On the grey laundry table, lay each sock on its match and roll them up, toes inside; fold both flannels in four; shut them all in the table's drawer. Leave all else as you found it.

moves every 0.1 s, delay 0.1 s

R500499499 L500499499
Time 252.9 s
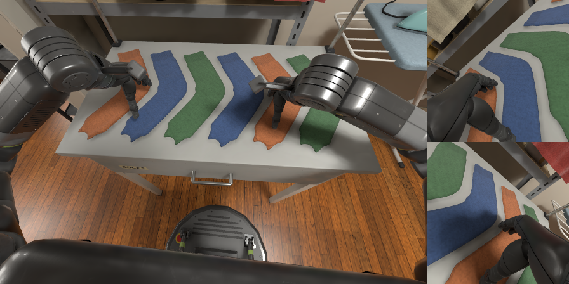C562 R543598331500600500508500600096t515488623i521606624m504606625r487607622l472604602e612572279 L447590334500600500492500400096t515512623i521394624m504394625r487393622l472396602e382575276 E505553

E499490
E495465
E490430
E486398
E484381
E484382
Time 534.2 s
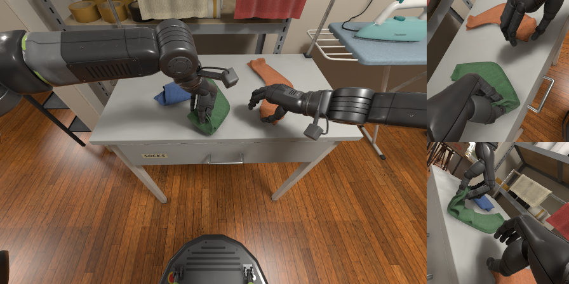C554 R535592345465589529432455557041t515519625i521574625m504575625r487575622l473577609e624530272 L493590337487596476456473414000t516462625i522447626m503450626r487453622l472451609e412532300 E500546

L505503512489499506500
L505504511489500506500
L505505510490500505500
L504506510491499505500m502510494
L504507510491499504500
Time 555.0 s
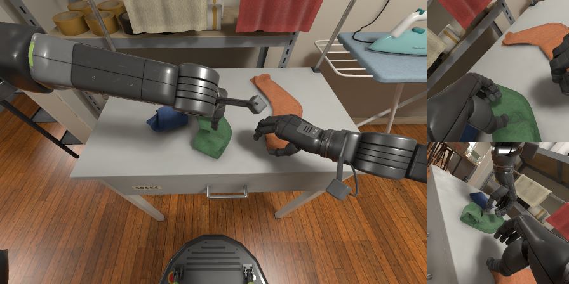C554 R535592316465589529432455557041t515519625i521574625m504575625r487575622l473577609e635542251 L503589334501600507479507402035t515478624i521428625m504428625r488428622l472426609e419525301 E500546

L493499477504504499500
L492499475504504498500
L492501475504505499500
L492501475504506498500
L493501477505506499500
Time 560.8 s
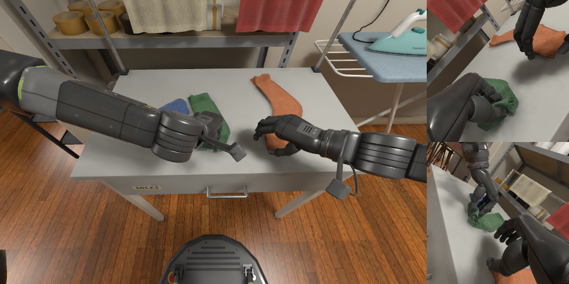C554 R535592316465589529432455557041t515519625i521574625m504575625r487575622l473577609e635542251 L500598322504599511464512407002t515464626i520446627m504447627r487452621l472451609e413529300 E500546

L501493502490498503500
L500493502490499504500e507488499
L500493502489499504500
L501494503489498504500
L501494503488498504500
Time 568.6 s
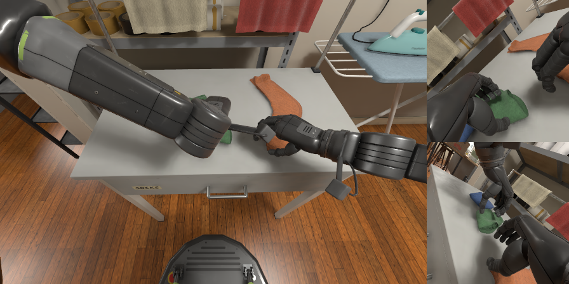C554 R535592316465589530432454557041t515519625i521574625m504575625r487575622l473577609e635542251 L505589328504597524484524404047t515484624i521422625m504422626r488422622l473420609e430509298 E500546

L500520501
L500523501e502526512
L499522502e499530511
L498515501
hold
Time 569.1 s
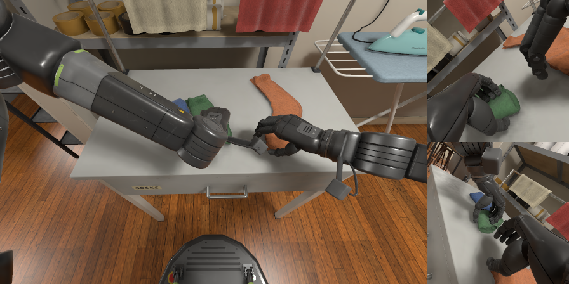C554 R535592316465589529432455557041t515519625i521574625m504575625r487575622l473577609e635541251 L506599329505597524483525405047t515484624i521422625m504422626r488422622l473420609e430519302 E500546

L499501499
hold
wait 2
L499500501t500495500i500503500m500504500r500504500l500503500
L499499501t500494500i500505500m500506500r500505500l500504500
L500499502t500494500i500505500r500505500l500505500
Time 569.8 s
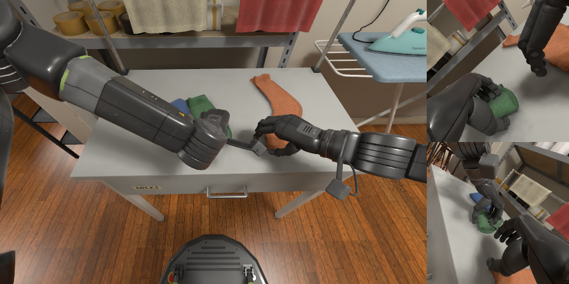C554 R535592316465589529432455557041t515519625i521574625m504575625r487575622l473577609e635542251 L506600329505597524483525405045t515483624i521423625m504423626r488423622l472420609e430521303 E500546

L500499501t500496500i500505500m500506500r500506500l500505500
L500499501t500496500i500505500m500506500r500506500l500505500
L499499501t500496500i500505500m500506500r500506500l500505500
L499499501t500496500i500505500m500506500r500506500l500505500
L499499501t500496500i500506500m500506500r500506500l500505500
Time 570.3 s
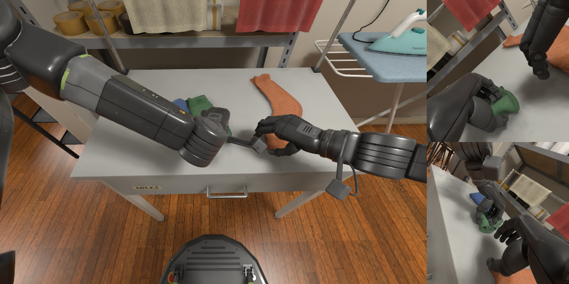C554 R535592316465589529432455557041t515519625i521574625m504575625r487575622l473577609e635542251 L506600330505597524483525405030t515476624i521430626m504431626r488432622l472429609e430521303 E500546

L500499501t500495500i500506500m500506500r500506500l500505500
L500499502t499495500i500506500m500506500r500506499l500505500
Lt499495500i500506500m500507500r500506499l500505500
L499500501t500494500i500507500m500507499r500506500l500506500
L499500501t500494500i500507500m500507499r500505500l500506500
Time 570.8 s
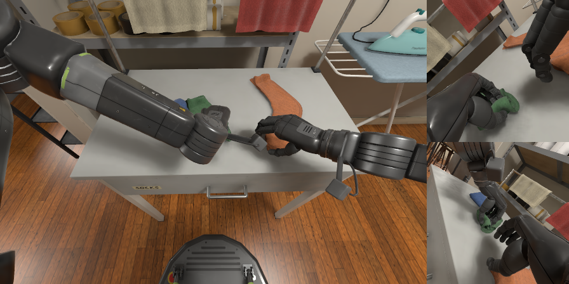C554 R535592316465589529432455557041t515519625i521574625m504575625r487575622l473577609e635542251 L506599332505597525483525405017t515470625i521438626m504438626r488440622l472437609e430521303 E500546

L499500501t500493499i500508499m500507499r500505500l500506500
L500500501t500492499i500509499m500507499r500506500l501506500
L500500501t500492499i500508499m501507499r500506500l501506500
L500500501t500497499i500509498m501502499r500506499l500506500
L499500501t502482494i499511496m501506497r500505499l500505500
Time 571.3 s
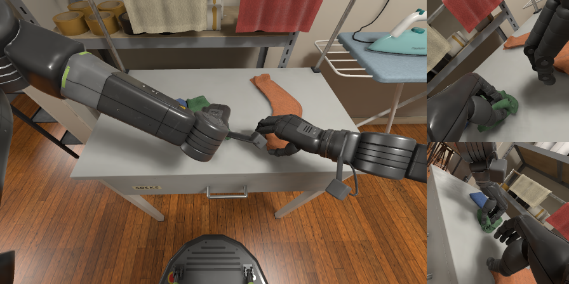C554 R535592316465589529432455557041t515519625i521574625m504575625r487575622l473577609e635542251 L506599333505597525483525405007t515468626i522446627m504445626r487448622l472446610e430521303 E500546

L499500502t503468487i498517493m500509495
L499500502t505458480i497521490m501512494
Lm501511495
hold
hold
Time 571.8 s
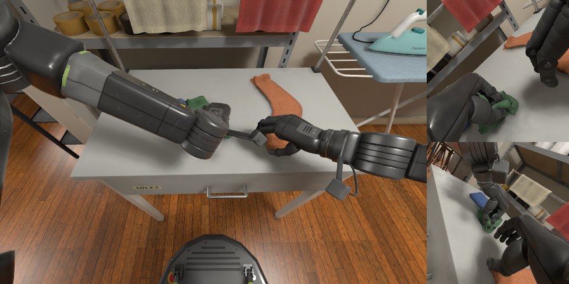C554 R535592316465589529432455557041t515519625i521574625m504575625r487575622l473577609e635542251 L506599334505597524483525405003t515466625i522449626m505447625r487451622l472451610e430521303 E500546

L501498497498499501500
L503497495496499501500
L504496493494499501500
L504496492492499501500
L503495493491499501500e506492497
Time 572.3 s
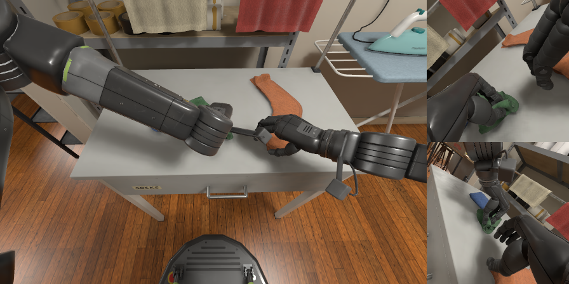C554 R535592316465589529432455557041t515519625i521574625m504575625r487575622l473577609e635542251 L507598332503598519484519403003t514466625i521448626m505447625r487451622l472451610e431520302 E500546

L503494496491498501500e504490497
L502493499491498501500e503495498
L502494500490498501500e500497499
L501494501489497501500
L500493501489497501500
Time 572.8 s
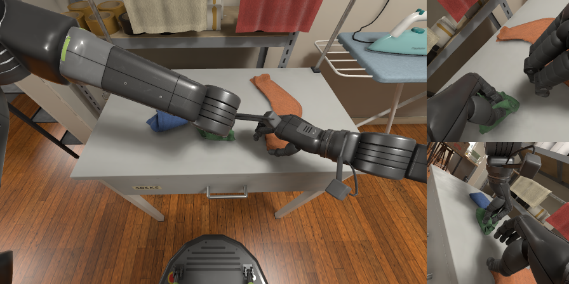C554 R535592316465589529432455557041t515519625i521574625m504575625r487575622l473577609e635542251 L509596330501600503487503401003t514466625i521448626m505447625r487451622l472451610e432517302 E500546

L500494501489497501500
L500494502489497501500
L500495502488496502500
L500495502488496502500
L499495502488495501500
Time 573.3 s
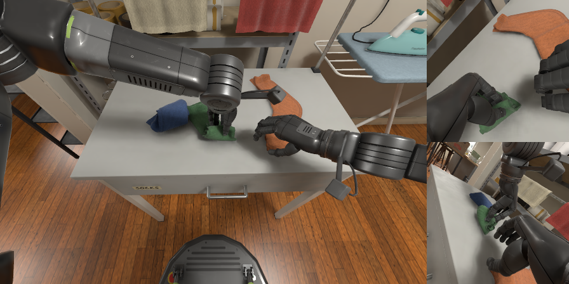C554 R535592316465589529432455557041t515519625i521574625m504575625r487575622l473577609e635542251 L509594331499599484493484402002t514466625i521449626m505447625r487451622l472451610e432517302 E500546

L499496503489493499500
L498496505489492499500
L498496506489492499500
L498496507489492499500
L498496507489492499500
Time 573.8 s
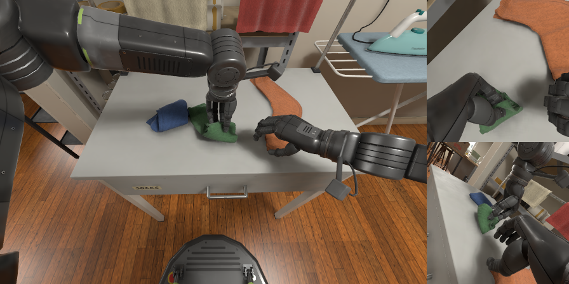C554 R535592316465589529432455557041t515519625i521574625m504575625r487575622l473577609e635542251 L509592332503594466503465406002t514465625i521449626m505447625r487451622l472451610e433520303 E500546

L498496508489492499500
L497497509489492499500
L498498509489492499500
L498498509489492499500
L498499508489492499500
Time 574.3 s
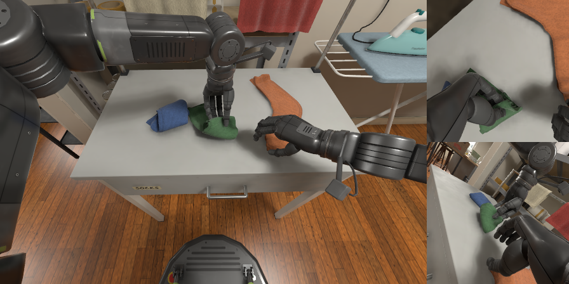C554 R535592316465589529432455557041t515519625i521574625m504575625r487575622l473577609e635542251 L509591336510586450515449415002t514465625i521449626m505447625r487451622l472451610e435525305 E500546

L497499508490491499500e507507502
L497501507491491498500e505507502
L497501507492491497500
L497503507493491497500
L497502507493491497500
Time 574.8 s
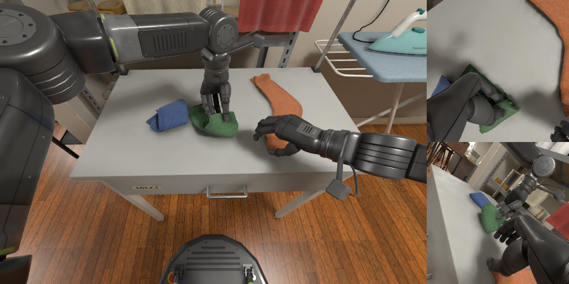C554 R535592315465589529432455557041t515519625i521574625m504575625r487575622l473577609e635542251 L508591340521576439524435427002t513465625i521449626m505447625r487451622l472451610e438528306 E500546

L497503506493492498500
L497503506493492497500
L497505506494493497500
L496505506494493498500
L497506505495493498500
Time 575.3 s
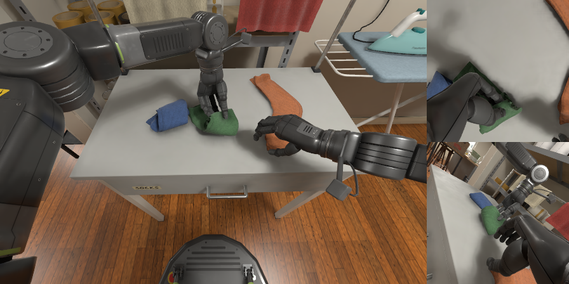C554 R535592315465589529432455557041t515519625i521574625m504575625r487575622l473577609e635542251 L508593343533568435530427439002t513465625i521449626m505447626r487451622l472451610e439533307 E500546

L498506505495494498500
L497508505496494497500
L497510504496495498500
L497507502
L499502500499499499500
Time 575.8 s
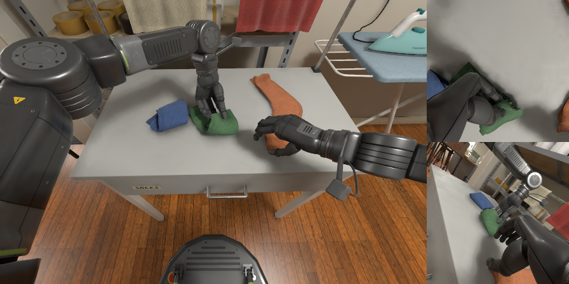C554 R535592315465589529432455557041t515519625i521574625m504575625r487575622l473577609e635542251 L507597346541562433533421448002t513465625i521449626m505447626r487451622l472451610e439538308 E500546

hold
L499499499
hold
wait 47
L500498498504500503500
L500498497508500505500
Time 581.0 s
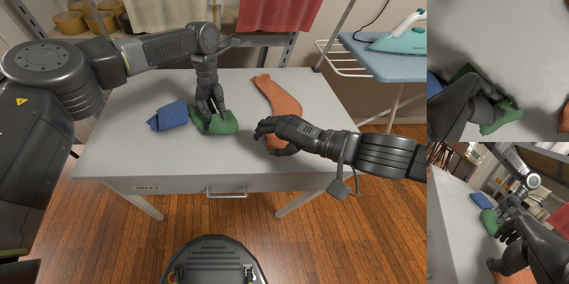C554 R535592315465589529432455557041t515519625i521574625m504575625r487575622l473577609e635542251 L507597346542561433533421448002t513465625i521449626m505447626r487451622l472451610e439539308 E500546

L501497497511500507500
L500498497511500506500e498484497
L500498498507500504500
hold
hold
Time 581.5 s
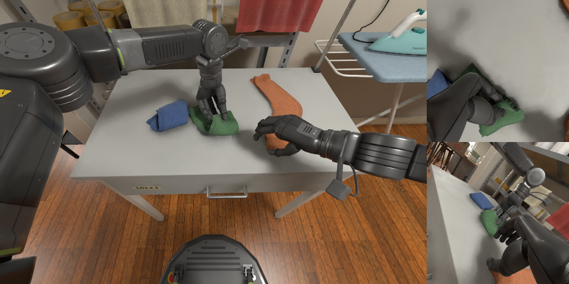C554 R535592315465589530432454557041t515519625i521574625m504575625r487575622l473577609e635542251 L507597345536574443539433437002t513465625i521449626m505447626r487451622l472451610e438533307 E500546

hold
hold
L498497498507500504500t506465484i498517492m500508495r500499500l499497500
L497495497513500508500t503484493i499499499m499497498r500489501l498489501
L496494500518500510500t502506499i500485500m499485500r500480500l499478501
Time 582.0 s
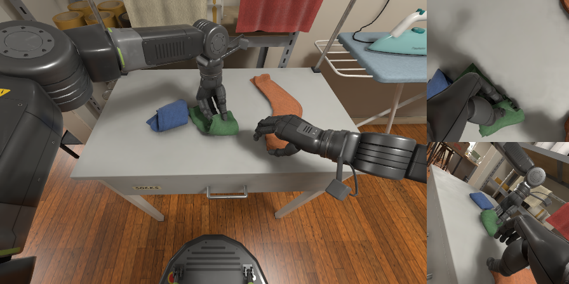C554 R535592315465589529432455557041t515519625i521574625m504575625r487575622l473577609e635542251 L507597345534576444540434436002t513465625i521449626m504447626r487451622l472451609e438533307 E500546

L495495502517500510500t502516500i500482500m500483500r501480499l501478500
L495495505517500510500t501519501i500482499m501484500l502486499
L496494505517500511500t500512500i500490499m500492500r501493499l501493499e511479494
L497494505518500510500t500503500i500497499m500498500r500497500e513479494
L496495504518500510500e514481494
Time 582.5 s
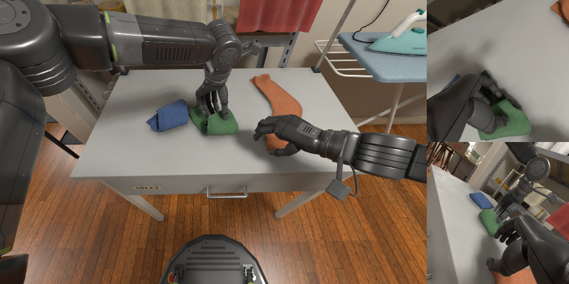C554 R535592315465589529432455557041t515519625i521574625m504575625r487575622l473577609e635542251 L505596348520593468549463421039t515480624i521426625m504426625r488428622l472426610e440523304 E500546

L497495502517500510500
L498495500517500511500t500499500e516490496
L499491499517500511500e515495498
L499487499516500510500
L499484500511500506500
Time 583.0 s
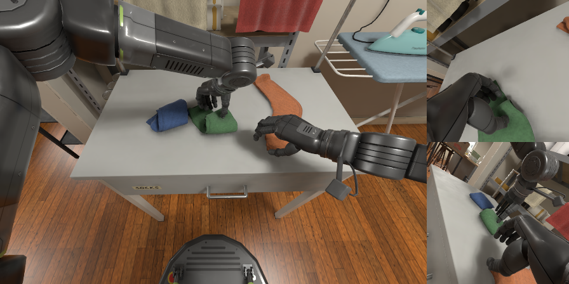C554 R535592316465589529432455557041t515519625i521574625m504575625r487575622l473577609e635542251 L503594350502600496553496415039t515480624i521427625m504426625r487426622l472424610e446516302 E500546

L498486500
L498487500
L498488500
L499491499
hold
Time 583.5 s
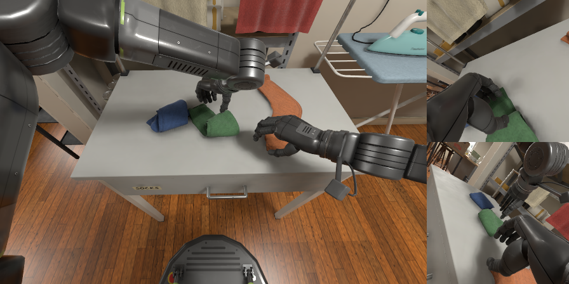C554 R535592316465589529432455557041t515519625i521574625m504575625r487575622l473577609e635542251 L503588351497600506552507415038t515480624i521427625m504426625r487426622l472424610e448513301 E500546

hold
hold
hold
hold
hold
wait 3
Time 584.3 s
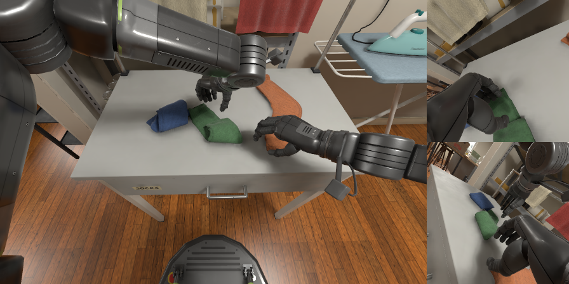C554 R535592316465589529432455557041t515519625i521574625m504575625r487575622l473577609e635542251 L503587351496600506552507415038t515480624i521427625m504426625r487426622l472424610e448513301 E500546

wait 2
R500498502 L500499493501501500500t500505500i500495500m500495500r500495500l500495500
R502498504 L502499487502503501500t500506500i500494500m500494500r500493500l500493500
R503497506500501499500e500501500 L504498481503506501500m500495500
R503497507e500502501 L504498479503507501500
R503497509499501499500e499501503 L504499477503507501500
R504497510 L504499476503507501500
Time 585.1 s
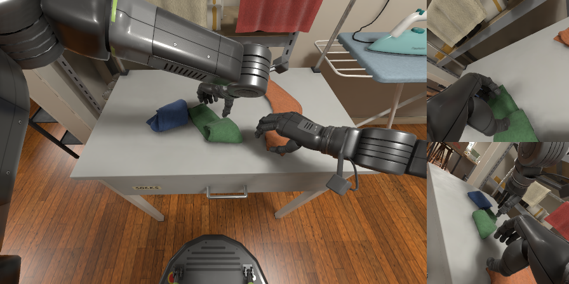C554 R536591318466589530432455558041t515519625i521574625m504575625r487575622l473577609e635541251 L504587345496599509547510412050t515485624i521421625m504421625r487420622l472418610e447510299 E500546

R504498510499501499500 L505500476503508501500
R505497511 L505500476504509501500e502491495
R504497511499501499500 L505500478504510501500e504492495
R505497512 L504500480504510502500e504492495
R505498512499501499500 L503500482504510502500
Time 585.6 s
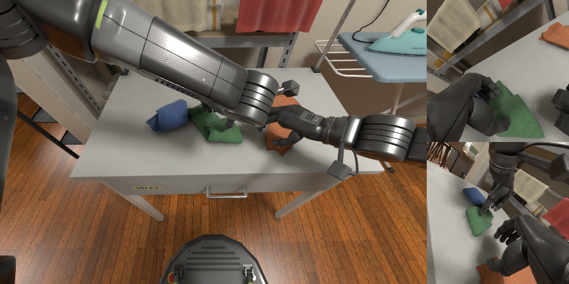C554 R539591323467590528432457560041t515519625i521574625m504575625r487575622l473577609e634539253 L507587335496599516534516407050t515486624i521421625m504420625r487419622l472418610e448506297 E500546

R505499512500502499500 L502500484504510501500
R504499512500502499500 L502501487504509501500
R505499512 L501501491504509501500
R505499512499501499500 L500503494503508501500
R505499511499501499500 L499504497502506501500e496508505
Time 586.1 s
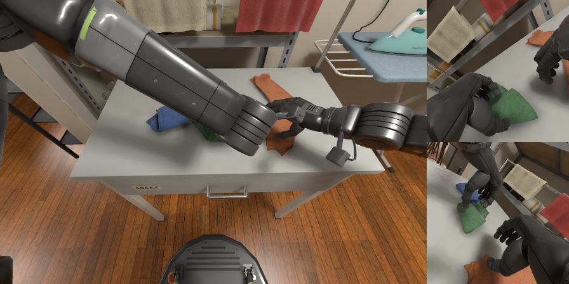C554 R542590330469591528433458561041t515519625i521574625m504575625r487575622l473577609e633537256 L509587328496597523518523405050t515486624i521421625m504420625r487419622l472417610e448504296 E500546

R504499511499501499500e497496506 L499510498e497517510
R504499510499501499500 L499515500e500522512
R503499509 L499520500e500525513
R503499508500501499500 L499520500e499527513
R503499507e499503503 L498520500e500524511
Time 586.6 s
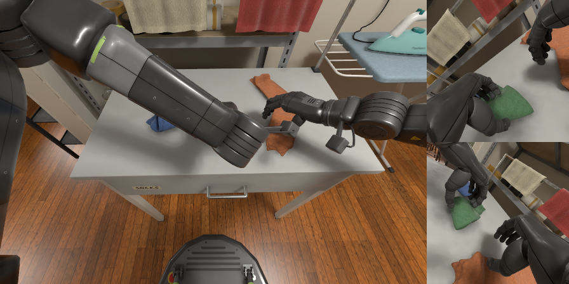C554 R544591335471592527433460563041t515519625i521574625m504575625r487575622l473577609e631534259 L509593328496597525513525404050t515486624i521421625m504420625r487419622l472417610e447511300 E500546

R502499506500501499500e500503502 L499516500e498523509
Re500504502 L499510500
R499499501
hold
hold
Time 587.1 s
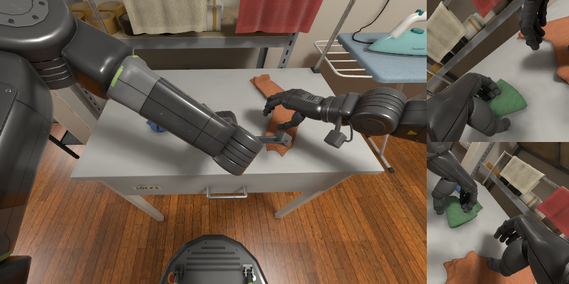C554 R545591338472592527434461564041t515519625i521574625m504575625r487575622l473577609e631535260 L509600329496597525513525404050t515486624i521421625m504420625r487419622l472417610e446520304 E500546

R499499499 Lt500501500i500499501
hold
hold
R498499499
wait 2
Lt500501500
Li500500499
hold
L499500500t500495500i500505500m500505500r500505500l501503500
L499499501
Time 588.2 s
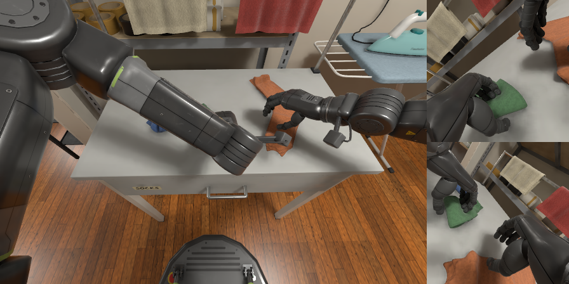C554 R545591338472592527434461564041t515519625i521574625m504575625r487575622l473577609e631535260 L509600329496597525513525404051t515486624i521420625m504420625r487419622l472417610e446520304 E500546

Li500505500m500505500r500505500l500503500
L499498501t500496500i500505500m500505500r500505500l500503500
L499499501t500496500i500505500m500505500r500505500l500503500
L498499502i500505500m500505500r500505500l500503500
L498499502t500496500i500505500m500505500r500505500l500503500
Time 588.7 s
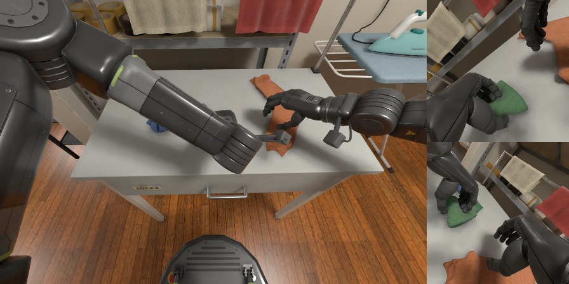C554 R545591338472592527434461564041t515519625i521574625m504575625r487575622l473577609e631535260 L509600329496597525513525404037t515479624i521428626m504428625r487427622l473423610e446520304 E500546

Lt500496500i500506500m500505500r500506500l500503500
L499498501t500496500i500506500m500505500r500506500l500503500
L499498501t500496500i500506500m500506500r500506500l500504500
L499498502t500495500i500506500m500506500r500506500l500504500
L499499502t500495500i500506500m500506500r500506500l500504500
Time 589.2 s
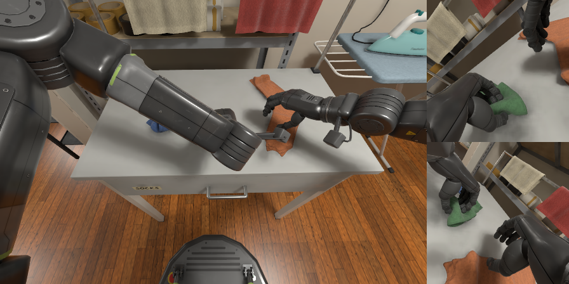C554 R545591338472592527434461564041t515519625i521574625m504575625r487575622l473577609e631535260 L508600331496597525513525404024t515474624i521436626m504435626r487436622l472428610e445520304 E500546

L499499502t500495500i500507500m500506500r500506500l500505500
L499499502t500495500i500507500m500506500r500506499l500505500
L499499502t500494499i500508499m500507499r500507499l500506500
L499499502t500493500i500509499m500507499r500506499l500506500
L499499501t500497499i500509498m500507499r500506500l500506500
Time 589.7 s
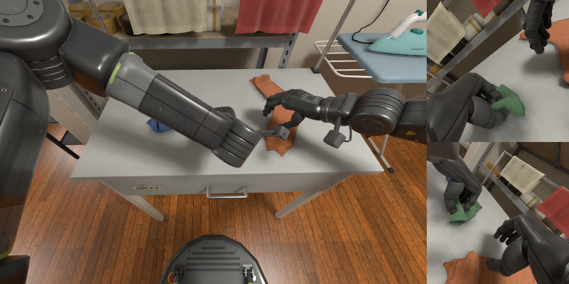C554 R545591338472592527434461564041t515519625i521574625m504575625r487575622l473577609e631535260 L508600332496597525513525404012t515470625i521444627m504443626r487444622l472435610e445520304 E500546

L498499501i500509498m500507499r500505500l500506500
L498499501i499504499m500507499r500506500l500506500
L499499502t500487497i499506498m501503498l501508499
L499499502t502473492i498512495m501505496l501508499
L499499502t504462485i498519491m501508494
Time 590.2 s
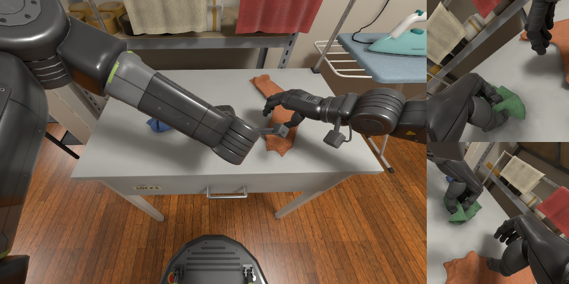C554 R545591338472592527434461564041t515519625i521574625m504575625r487575622l473577609e631535260 L508599333496597525513525404009t515473625i521449626m504449626r487452622l472446609e444520304 E500546

Lt504460482i497521490m501510495r501501499
hold
Li498523490
Lt504462482m500511494
Lt504461482
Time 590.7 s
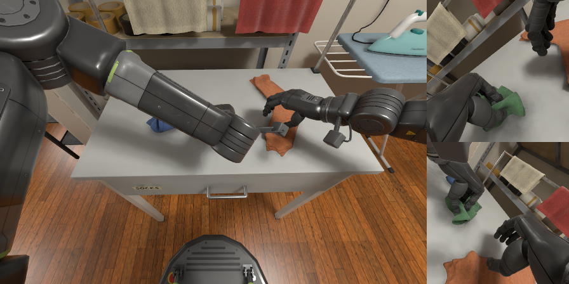C554 R545591338472592527434461564041t515519625i521574625m504575625r487575622l473577609e631535260 L508599334496597525513525404006t516469625i522448626m505448626r487451622l473451609e444520304 E500546

Li498523489m499511494
hold
hold
hold
Lm503511495
